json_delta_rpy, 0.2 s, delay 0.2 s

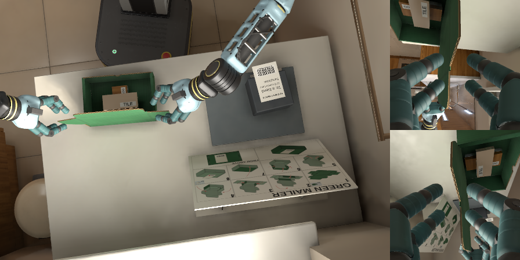R 562 -71 1028, -1 53 -85, -100 1 1, 26, tips 18 -21 131, 19 21 131, -19 21 131, -19 -21 131. L 508 202 1026, 29 -67 -69, 91 41 -1, 26, tips 19 21 131, 19 -21 131, -19 -21 131, -19 21 131. Base. Camera 685 307 2134, -12 -1 -99, -10 100 0

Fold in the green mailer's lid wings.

{"right": {"position": {"x": -1.4, "y": -0.6, "z": -16.0}, "rotation": {"roll": 0.0, "pitch": 0.0, "yaw": -0.2}, "grip": 0.24}, "left": {"position": {"x": 0.2, "y": -2.0, "z": -14.7}, "rotation": {"roll": 0.0, "pitch": 0.0, "yaw": -0.5}}}
